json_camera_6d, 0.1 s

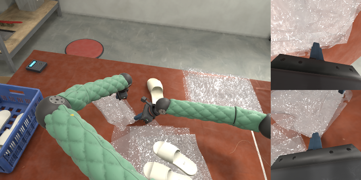R 6 164 1215, -68 38 63, 24 -69 69, 0. L -112 44 1320, -25 45 86, -35 -87 36, 0. Camera 1004, 7 -69 -72
{"right": {"position": [0.006, 0.164, 1.215], "rotation": [-0.691, -0.619, -0.373, 0.245, -0.686, 0.685], "gripper": 0.000}, "left": {"position": [-0.112, 0.044, 1.320], "rotation": [-0.903, 0.212, -0.373, -0.351, -0.865, 0.358], "gripper": 0.000}}

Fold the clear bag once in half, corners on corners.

{"right": {"position": [0.007, 0.168, 1.218], "rotation": [-0.696, -0.618, -0.366, 0.245, -0.684, 0.688], "gripper": 0.000}, "left": {"position": [-0.115, 0.045, 1.322], "rotation": [-0.902, 0.209, -0.377, -0.348, -0.870, 0.349], "gripper": 0.000}}
